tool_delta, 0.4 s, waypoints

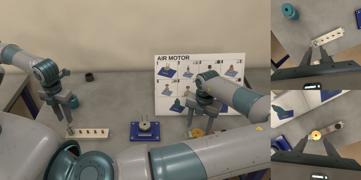R 232 744 598, 0 100 0, 82 0 -57, 70. L -348 682 626, -1 100 0, 95 0 -32, 35. Base. Camera 1654, -4 65 76, 100 6 0

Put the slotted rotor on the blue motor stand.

R500500500 L502500544 B500500500
